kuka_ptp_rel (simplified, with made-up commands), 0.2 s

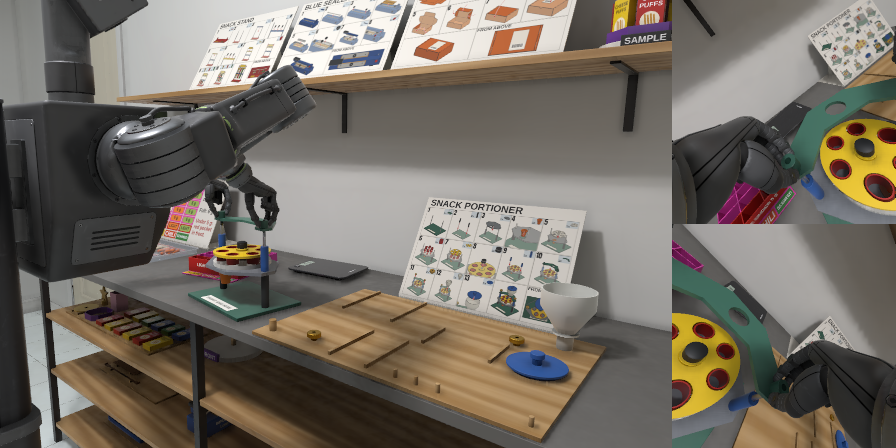R joints 112 -9 -113 84 75 -81 101, 522 104 228, 4 -15 -99, 99 -16 7, 12, tips 13 26 104, 20 50 105, 5 51 105, -9 36 47, -18 35 43. L joints 88 73 -88 103 83 -48 27, 555 313 228, 3 -22 -98, -99 16 -7, 12, tips 13 -26 104, 20 -52 105, 5 -50 105, -8 -36 47, -18 -35 43. Torso joints 753. Base. Camera -277 -782 420, 76 63 -16, 64 -77 1

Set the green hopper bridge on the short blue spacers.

R: PTP_REL {A1 -0.52, A2 -0.18, A3 -0.33, A4 -0.06, A5 -0.43, A6 0.20, A7 0.38}
R: GRIP(0.2)
L: PTP_REL {A1 -0.57, A2 -0.03, A3 -0.17, A4 -0.11, A5 -0.31, A6 0.67, A7 -0.01}
L: GRIP(0.0)
